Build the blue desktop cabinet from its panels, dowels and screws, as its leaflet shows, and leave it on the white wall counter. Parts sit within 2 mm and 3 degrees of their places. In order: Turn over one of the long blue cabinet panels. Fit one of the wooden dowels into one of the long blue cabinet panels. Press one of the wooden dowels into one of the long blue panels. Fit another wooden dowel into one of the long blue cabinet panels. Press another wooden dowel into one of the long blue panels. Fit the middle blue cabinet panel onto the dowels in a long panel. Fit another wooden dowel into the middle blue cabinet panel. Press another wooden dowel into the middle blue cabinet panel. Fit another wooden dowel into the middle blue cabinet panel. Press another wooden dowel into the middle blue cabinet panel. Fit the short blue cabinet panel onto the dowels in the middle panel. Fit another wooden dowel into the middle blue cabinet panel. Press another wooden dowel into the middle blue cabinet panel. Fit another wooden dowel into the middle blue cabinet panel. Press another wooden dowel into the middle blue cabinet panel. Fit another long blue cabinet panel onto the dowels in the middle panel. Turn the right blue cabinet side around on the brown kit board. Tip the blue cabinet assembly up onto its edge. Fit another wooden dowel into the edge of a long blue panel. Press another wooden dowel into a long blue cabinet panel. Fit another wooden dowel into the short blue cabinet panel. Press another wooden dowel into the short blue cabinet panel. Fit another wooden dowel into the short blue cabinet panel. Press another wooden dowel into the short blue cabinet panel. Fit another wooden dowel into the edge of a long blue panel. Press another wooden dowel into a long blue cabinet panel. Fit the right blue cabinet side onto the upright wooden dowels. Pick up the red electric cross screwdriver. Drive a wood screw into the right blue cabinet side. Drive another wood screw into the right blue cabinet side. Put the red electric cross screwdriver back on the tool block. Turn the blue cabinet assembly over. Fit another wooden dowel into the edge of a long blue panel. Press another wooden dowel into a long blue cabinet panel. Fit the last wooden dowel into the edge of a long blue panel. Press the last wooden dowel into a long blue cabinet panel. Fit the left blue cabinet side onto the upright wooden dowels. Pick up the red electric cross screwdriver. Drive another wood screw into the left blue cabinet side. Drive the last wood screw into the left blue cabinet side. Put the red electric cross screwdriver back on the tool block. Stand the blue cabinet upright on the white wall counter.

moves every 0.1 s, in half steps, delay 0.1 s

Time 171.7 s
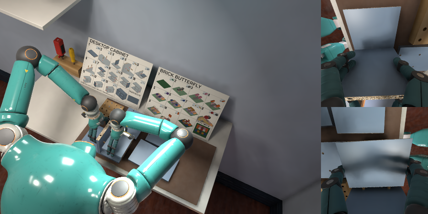C554 R485796406501600500459500409126t500424644i512577645m488577645e553726377 L463796415520597491550498587088t500553646i512449647m488448647e393695440

hold
R495500503 L505500497
R503502499t500522506i500481506m500480506 L496500501
R504502499500502500500t500508503i500494502m500494502 L493500502499502497500
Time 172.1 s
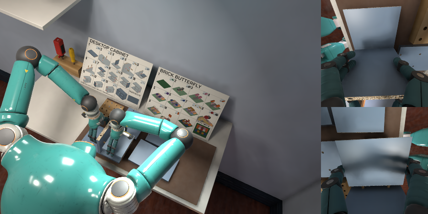C554 R485795406501600500460500408126t500424644i512576645m488576645e553726377 L463796415521597490550498587088t500553646i512449647m488448647e393695440

Rt500500501i500501499m500501499
Rt500499500i500503498m500503498
Rt500498499i500503498m500503498
Rt500497499i500504498m500504498
